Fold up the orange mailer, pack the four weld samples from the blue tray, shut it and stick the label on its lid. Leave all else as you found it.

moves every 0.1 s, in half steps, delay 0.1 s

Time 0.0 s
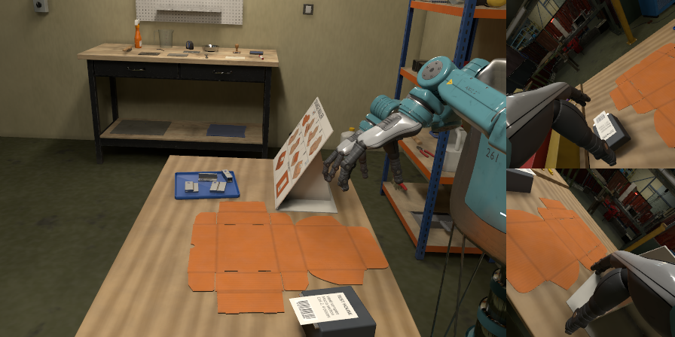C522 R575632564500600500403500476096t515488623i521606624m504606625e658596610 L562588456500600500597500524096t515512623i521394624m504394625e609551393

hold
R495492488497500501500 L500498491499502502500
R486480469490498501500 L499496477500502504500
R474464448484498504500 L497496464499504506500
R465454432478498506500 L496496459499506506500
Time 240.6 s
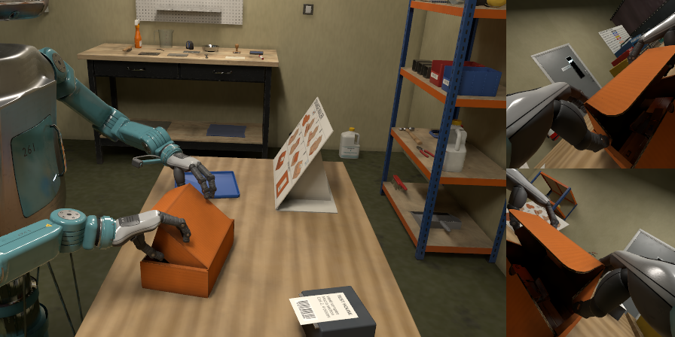C522 R461636468559576528573435521057t516511625i521583625m504582625e388600383 L469631523537584459430554547066t516494624i521413626m504414626e390612610

R499510493497500489500 L476464514519480515500t499500500
R500510496 L473466503521478516500t499498501
R502512497499502497500t499499499i500498500 L472468493519478515500t499497501
R504514498i500497500 L473476478517480514500
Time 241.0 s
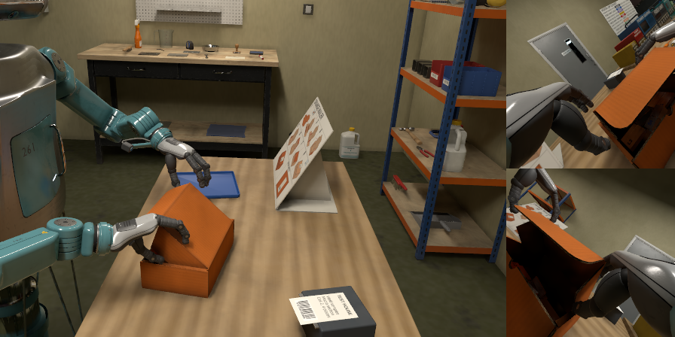C522 R461637467563573528570432522057t517512624i521585625m504582625e386601383 L463624525532592476418539542066t516494625i521413626m504413626e394613606

Rt498497500i500496500 L478486462517482514500
Rt497497500i500495500 L480494450512486507500
Rt497496500i500494500 L483500444506490497500
Rt497495500i500493500 L485504450500494488500
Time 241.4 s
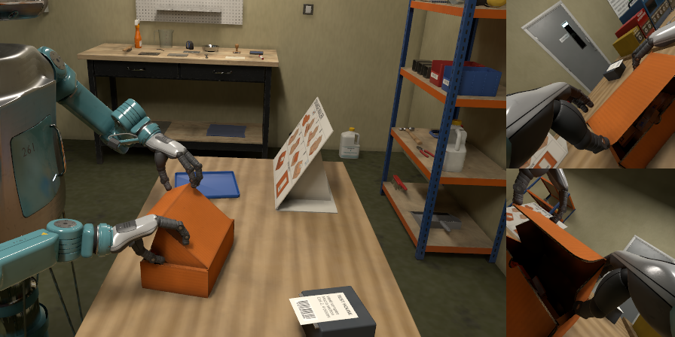C522 R461638467563573528570431521056t517513624i521585625m504582625e386602383 L459622516530595488412533535066t515493625i521413626m504413626e402618592

Rt497495501 L488506461494498483500
Rt496495501i500493500 L493510475495500485500
Rt496494501 L504518489
L512524495497500494500
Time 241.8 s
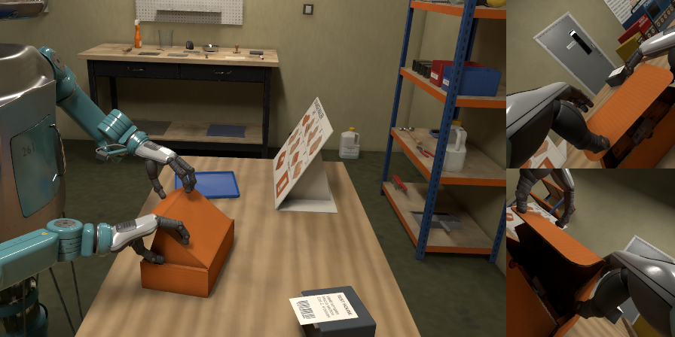C522 R461637468563573528570432521054t516513624i521583625m504582625e386602383 L458624510539591485415541533066t515494625i521413626m504413626e399622588

Ri500494500 L515524497493500484500
Rt496493500 L515524497495500485500t500499500e475504516
L521528496500500500500t500499500e500496504
Rt496492500 L524528495504500514500t500499499
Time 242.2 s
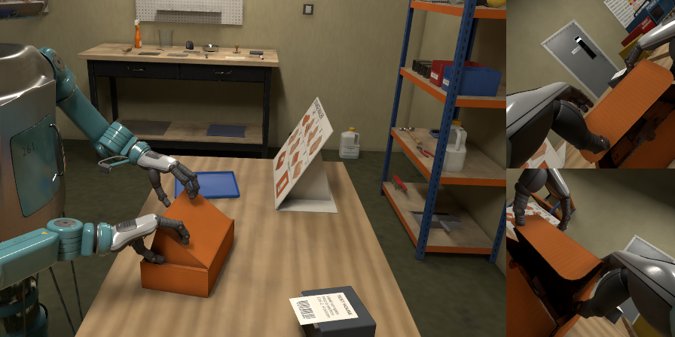C522 R461637468563573528570432521053t516513625i521581626m504582625e386601384 L461629509544588483418547532066t515494625i521413626m504413626e395622590

L522524494507500520500t500499499
Ri500498500 L519518495509500521500
Rt496491500i500499500 L516516496509500521500
Rt495491500 L514520496509500521500
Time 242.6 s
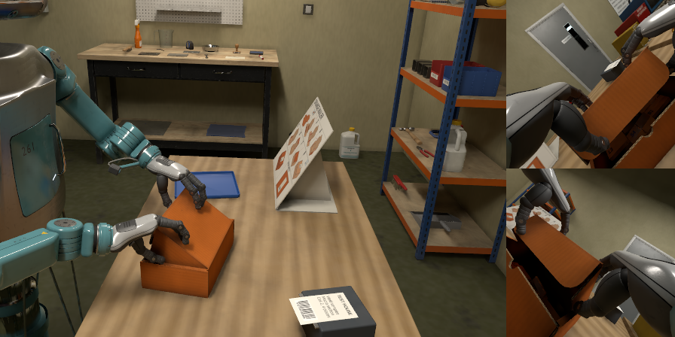C522 R461637468563573528570432521053t516513625i521580626m504582625e386601384 L464633508530595488412532534066t515494624i521413626m504413626e401621586

Rt495490499i500500499 L511524497507500520500
L503530499t500497501
Rt495489499i500503500 L492534502500500496500i500502500
L486532504497500489500i500503500
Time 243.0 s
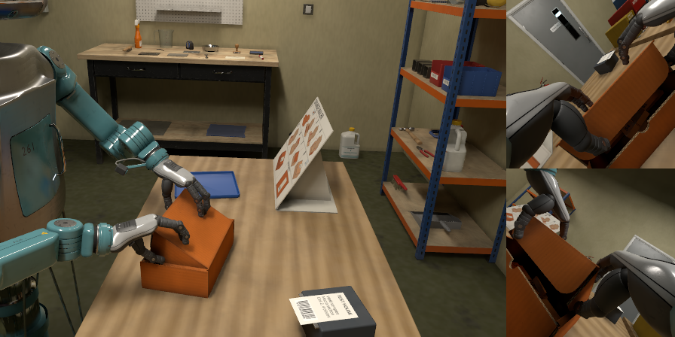C522 R461637468563573528570432521053t516513624i521580625m504582625e386601384 L464637508524597491410526535070t515496624i521411625m504411625e402621585

Rt495489500 Li500501500m501501500
Rt495488500 L497512501t500492500i500505500m501504499
hold
hold
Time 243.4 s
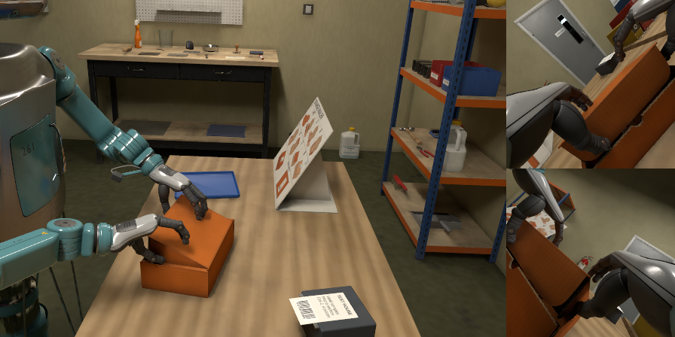C522 R461637468563573528570432521054t515513624i521582625m504582625e386601384 L463639508528595489411530535069t516494624i521410625m504410625e399622586

Rt495487499 Lm500505500
hold
Rt497495500i500497500m500498500 Li500506500
Rt499505500i500492500m500492500 L497510501502500508500
R503510495t499508500i500488500m500488500 L495512501505500512500
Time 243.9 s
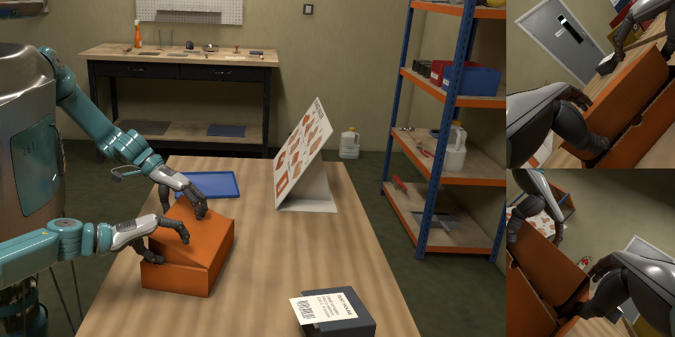C522 R461637468563573528570432521052t516513624i521580625m504581625e386601384 L463639508528595489411530535068t516493624i521410625m504410625e399622586

R502500488t499509500i500489500m500488500 L481512505502500504500m500504500
R496484479t500509500i500495500m500495500 L468512512499500495500i500504501
R477474464500502496500t500502500i500497500m500497500 L464518511494500487500
R460474449499506493500t500503500 L469526510494500483500t500498500m500503500
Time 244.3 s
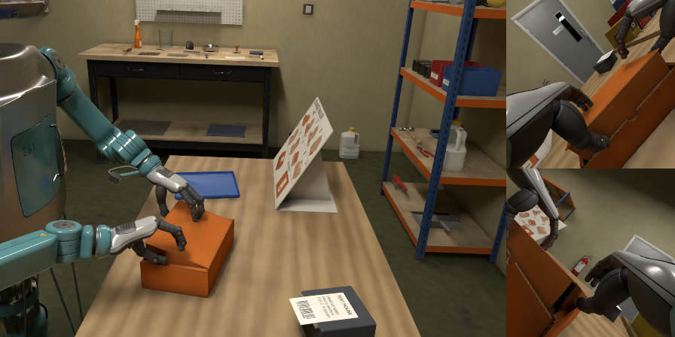C522 R461636464563573527570432521030t515524624i521569625m504569625e383598380 L459641510528595489411530534062t516489624i522412625m504411625e394623589

R449476441499508490500t501500500i500498500m500499500 L476528505495500488500t500505500i500501500e463508520
R448478438500510488500t501508499i500494499m500497500 L486526501
R471484442499508490500t500499500i500499500m501500500 L493524501
R501492450499506493500t500506499i500497499m500498499 L496524500i499502500m501503500
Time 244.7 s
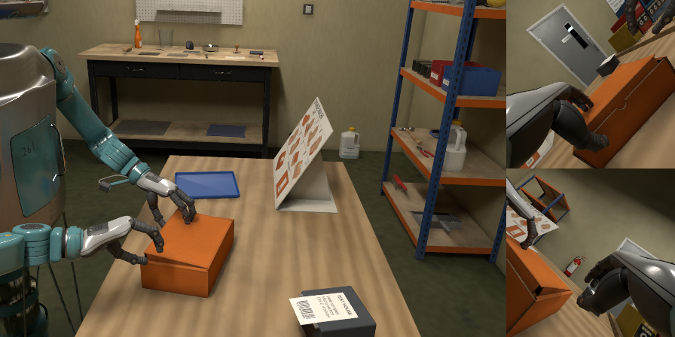C522 R450631452569568523566427518024t516527624i521565625m504567625e373589373 L456645511535592486414538533066t515492624i521412626m503411625e389625592

R543498460499506493500t499499500i500503500m500501500 L497518501m501504500
R576502467e525500505
R595504471499504497500t500498501 L500490500m501505500
R600506474 L502472501502502501500
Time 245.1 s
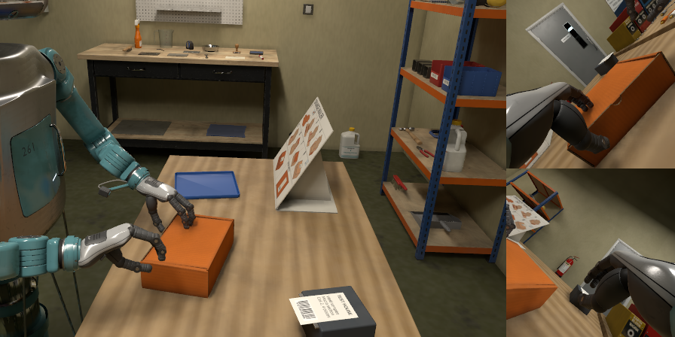C522 R461630443573565520563424516025t515527624i521567625m504567625e376588373 L456648511535593486414538533066t515493624i521413626m504411625e388625592

R600506474501502498500 L508460507502506501500i501500500m500502500
R600504474501502498500 L517460514502510504500m499499500
R600504474499502497500e545518526 L531462527503516506500m499498500
R600506474499504497500e550518529 L543464538504522509500
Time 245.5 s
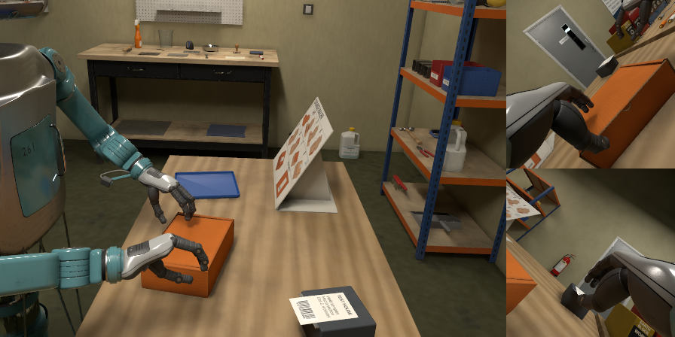C522 R482632438574564519563423515026t515527624i521567625m504567625e385593378 L458640513533593486415536538064t515493624i521414626m504415625e395620596

R600506474e552522534 L550466542506528510500
R600506474499502497500e551524540 L551466543506528510500
R600504474499502497500e554522547 L550464545506528510500
R597506475499504497500e558520551 L545466542504526509500
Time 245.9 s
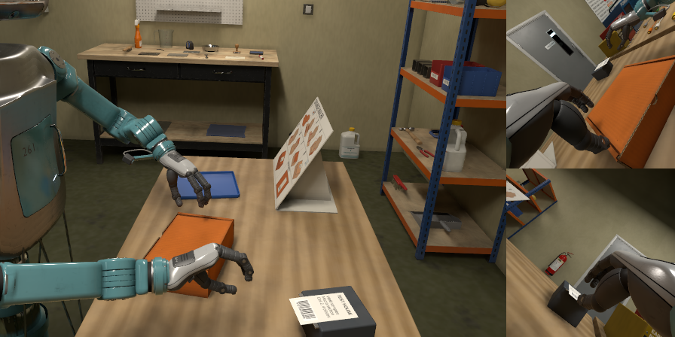C522 R504633432576563518561422514026t515527624i521567625m504568625e396597386 L468633522523596485422528556065t515493624i522414626m504414625e404605606

R584506478e553514549 L529478526501518507500
R564504484501502498500e546506540 L511492509
R535502490
R514502496
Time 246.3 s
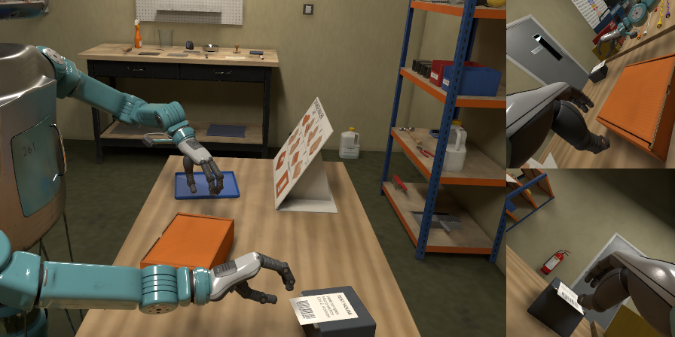C522 R520633427577562517560421513026t515527624i521567625m504568625e405599394 L473629526518597484427524564065t515493624i522414626m504414625e407600609

hold
hold
hold
hold
R503524502500508500500
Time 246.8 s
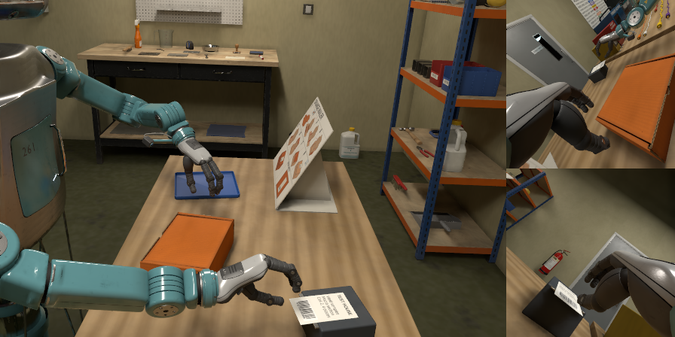C522 R521633427577562517560421513026t515527624i521567625m504568625e405599394 L473629526518597484427524564065t515493624i522414626m504414625e407600609

R508546502500514500500
R511552504498516499500
R516542504498514499500
R525528505500510500500
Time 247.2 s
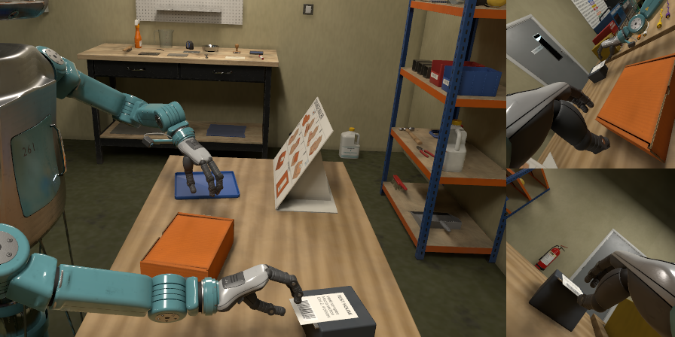C522 R523642428578562510561421508026t515527624i521567625m504568625e408604402 L473629526518597484427524564065t515493624i522414626m504414625e407600609

R534512505
R535504506
R530500508
R519500504
